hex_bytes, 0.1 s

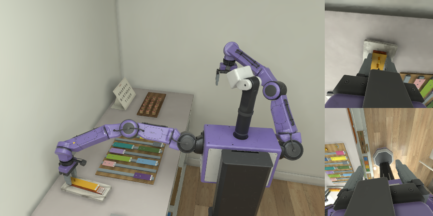R 386 729 1431, 0 100 0, 100 0 -9, 94. L -473 1098 1011, 0 100 0, 32 0 95, 39. Base. Camera 1998, 1 54 84, 100 -1 0

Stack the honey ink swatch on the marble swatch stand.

800800800800800800000800801811800800800A5A800800800
